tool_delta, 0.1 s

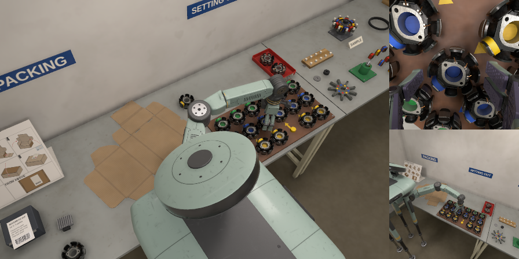R 349 1171 883, 0 100 0, -9 0 -100, 93. Base. Camera 1225, 0 82 58, 100 0 0

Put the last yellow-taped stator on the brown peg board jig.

R497500484500500500500 B500500500
